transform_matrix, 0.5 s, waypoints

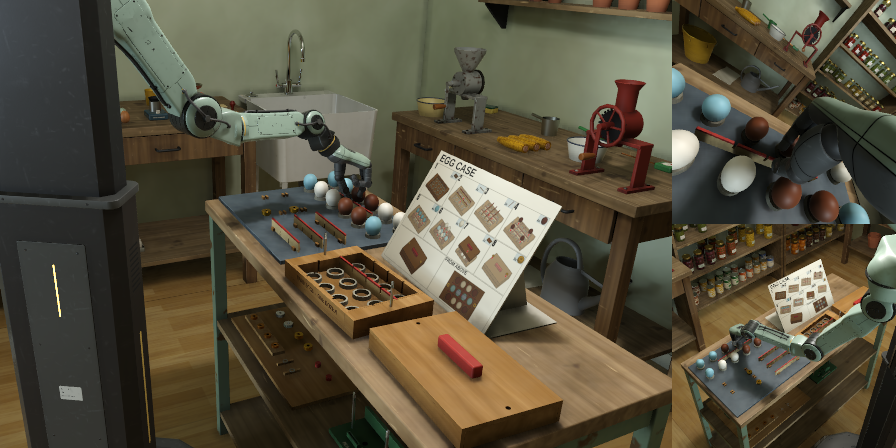R 554 -522 68, 6 -10 -99, 39 -91 12, 6, tips 20 39 149, 21 74 150, 8 53 89, -13 48 79. Base. Camera -1223 -587 674, 93 6 -37, 8 -100 4
matrix: 0.920 0.388 0.064 0.554 0.392 -0.915 -0.099 -0.522 0.020 0.116 -0.993 0.068; gripper: 0.006; thumb: 0.020 0.039 0.149; index: 0.021 0.074 0.150; middle: 0.008 0.053 0.089; ring: -0.013 0.048 0.079
base: 0.000 0.000 0.000

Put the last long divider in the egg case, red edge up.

matrix: 0.920 0.388 0.064 0.553 0.392 -0.914 -0.099 -0.521 0.020 0.116 -0.993 0.041; gripper: 0.000; thumb: 0.020 0.044 0.149; index: 0.021 0.070 0.150; middle: 0.008 0.052 0.088; ring: -0.013 0.049 0.079
